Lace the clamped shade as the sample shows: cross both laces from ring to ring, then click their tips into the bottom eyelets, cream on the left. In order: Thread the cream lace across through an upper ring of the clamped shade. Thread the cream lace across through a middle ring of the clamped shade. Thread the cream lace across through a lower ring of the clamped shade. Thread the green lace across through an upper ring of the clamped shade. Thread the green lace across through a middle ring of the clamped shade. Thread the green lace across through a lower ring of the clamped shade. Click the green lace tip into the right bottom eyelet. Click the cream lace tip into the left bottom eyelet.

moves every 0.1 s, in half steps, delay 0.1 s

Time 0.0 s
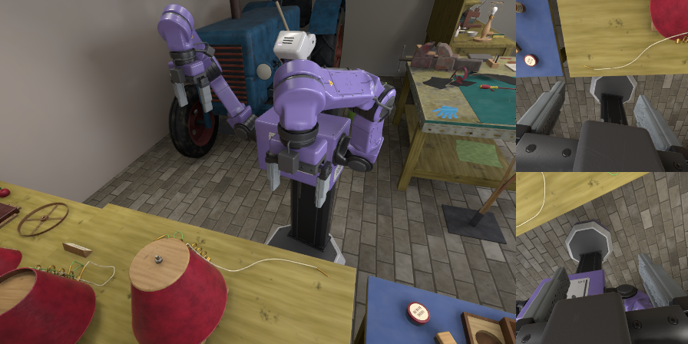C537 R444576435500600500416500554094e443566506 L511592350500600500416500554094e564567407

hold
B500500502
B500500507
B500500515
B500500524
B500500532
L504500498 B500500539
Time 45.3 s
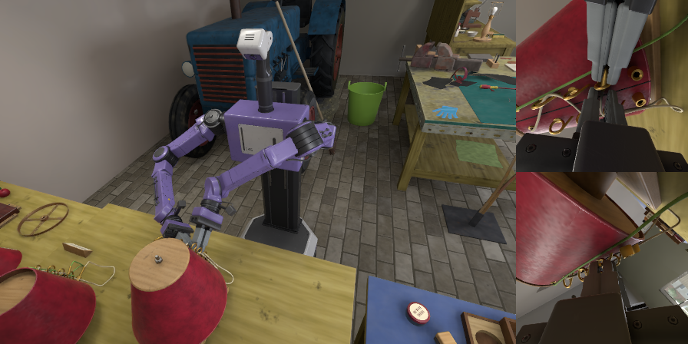C537 R430667374560491421558574535005e376660498 L438664368475544414555580525012e525600418

R439520540520496497500
R426522549530494497500 L500498502
R414524559540492497500e464426551
R408524565546490496500e470426549
R402526567550490494500
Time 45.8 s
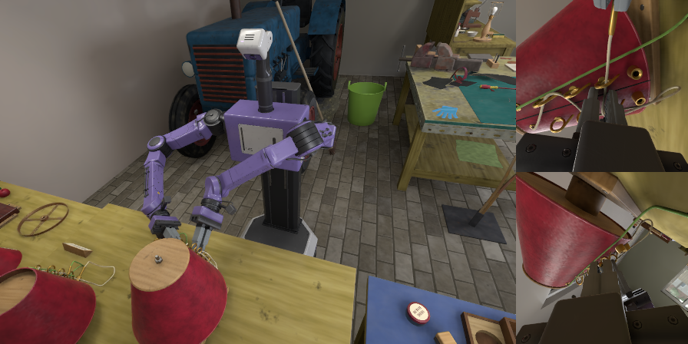C537 R417672383562502422558566548005e370651506 L438664368475544414555580525012e525599418

R402526567550490494500
R400526569550490494500
R402524569552490494500
R402524571552490494500
R402524571552490496500
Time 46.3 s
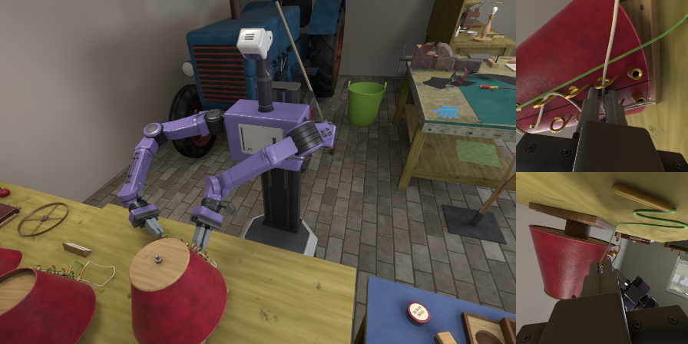C537 R396677397568526432556541572005e366638515 L438664369475544414555580525012e525599418

R402524571550490496500
R404524569548490496500e502492490 L502498504
R410522565544492497500 L504492514
R426514559534492497500 L505484532504498502500
R448502550520492499500 L506474550508494504500e508478510
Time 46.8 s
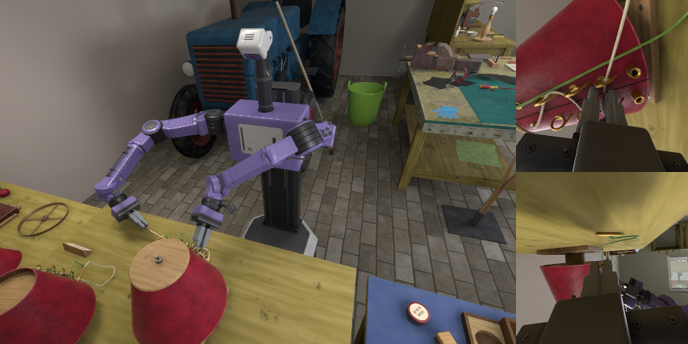C537 R373683414574547451552508585005e366635515 L438663370475544414555580525012e525599418

R479484545508490502500 L504464568516488509508
R511466540496486502500 L501456586526482513500
R539448539488482502500 L495448598535478517500
R557434540484478505500 L492444608541474519500e497460530
R567428542482478505500 L488442612543472519500e495464532
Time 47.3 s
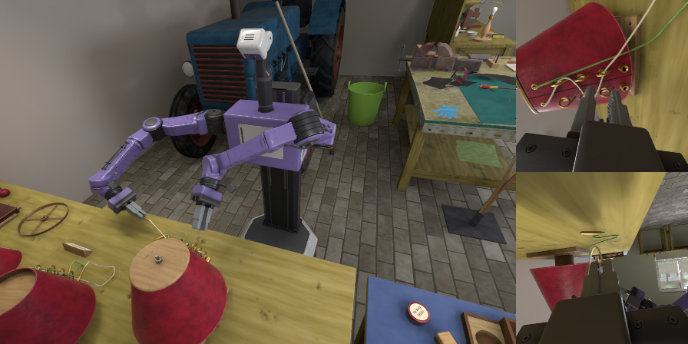C537 R371678423577549459545505589005e365633519 L438656384479554418547579540020e526592422

R571424542482476505500 L488442614545472521500e493466532
R575426536480476505500 L486440617545472521500e493464536
R575426530482476505500 L486440617545472521500e493464536
R579432519482478505500 L486440617545472521500e493466536
R578436509484480503500 L486442615545472521500e493470536
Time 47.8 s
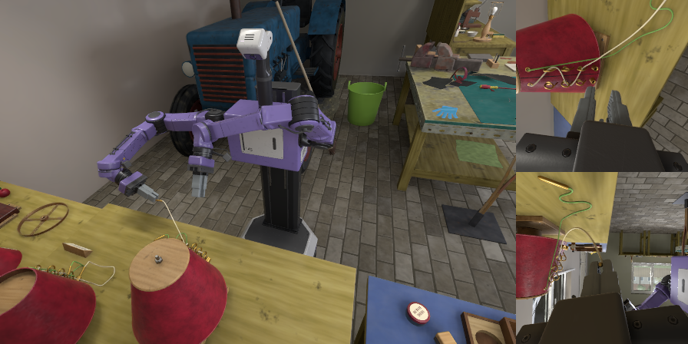C537 R388661431581547466527521594005e365630530 L435642411485577438521564574020e525584429

R580442499484480503500 L483450603541474519500e491478532
R582444493486482502500 L479464583535478517500
R582444491486482502500 L476484555524484511500
R582444491486482504500 L475504527516490507500
R580444491484482503500 L476518507
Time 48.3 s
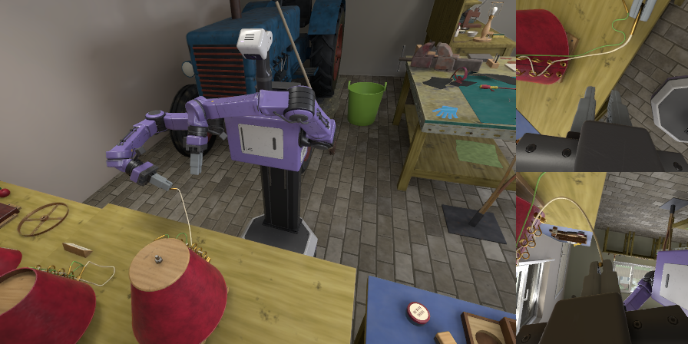C537 R403650431584546472514531594005e366628530 L432634429483588455502546589020e523579436

R578446491484482503500 L480524493
R570452492486484502500 L486524490
R558460494490488502500 L492520490
R542472497494492502500 L498514494
R522484499496496500500
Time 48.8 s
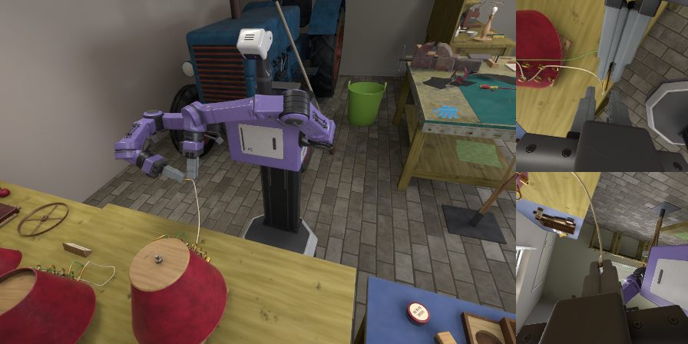C537 R420638430586546478501541591005e365625525 L428638429483589458499542591020e519582436

L500502500500500500480
hold
hold
hold
hold
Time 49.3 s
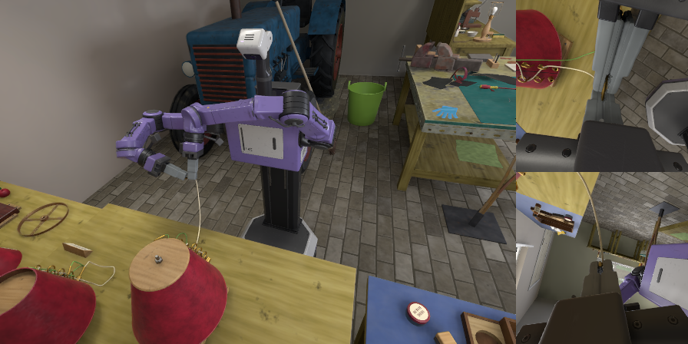C537 R422637430587545479500542591005e365624524 L427639428483589458499543590004e519582436

hold
hold
hold
R500500498500500500521
hold
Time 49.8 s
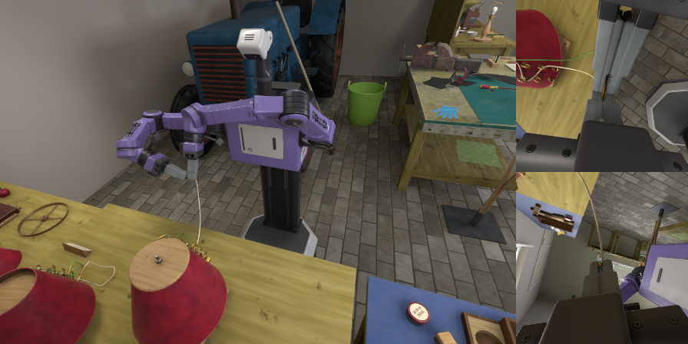C537 R422637430587545479500542591005e365624524 L427639429483589458499543590004e519582436

R502500500
hold
R496500500 L514500500502496502500
R484502501500500502500 L536502501502486504500e528488491
R474508497500498510500 L566504500504474506500e550478490
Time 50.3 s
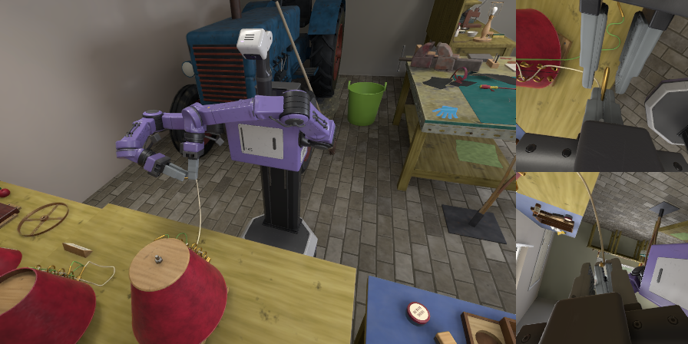C537 R422637429587545479500542591026e365624524 L428639429483589458498542591005e519582436

R468516495501494520500 L592504501508464508500e568468494
R466526489501490532500e501494470 L612506496510456510500e586464497
R467538485501486544500 L622508490510452510500e596466499
R469548481502482554500 L625512478510450510500e600474497
R471552479502482560500 L623514464510450508500e600484495
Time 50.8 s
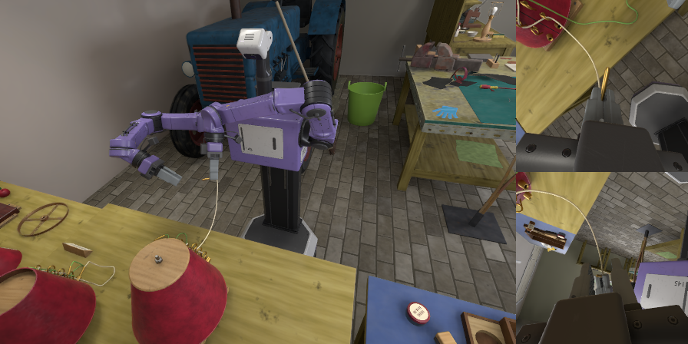C537 R415642428577562485486540590026e366623520 L449641428488591459470536588005e535576434

R469552479504480562500 L618516450512452508500e602494491
R469550479502480562500 L614518440510454508500e600504489
R467552479502482558500 L610518432510456508500e600512489
R467556479502484554500 L606522428508456508500e594518489
R465560481502486546512 L599526423510456508500e586524489
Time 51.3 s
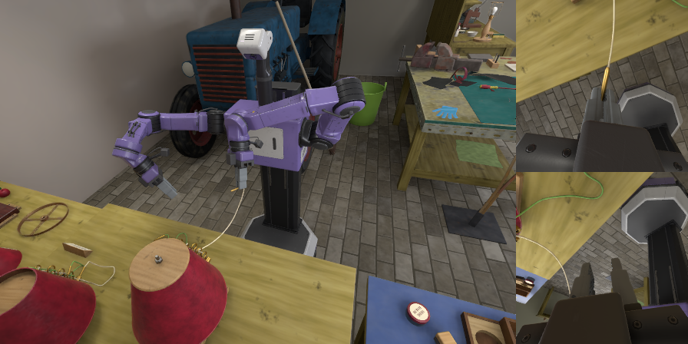C537 R409652424547588494460528587026e368618508 L472644418494593463442527577005e557575432

R465566481501488536500 L589534417508456508500e574530486
R465570481501490530500 L579542409508458508500e561536482
R465572479501492526500 L569548406508458508500e547538478
R465572479501494524500 L563550402508458508500e539540477
R467572479501494522500 L561552400508458508500
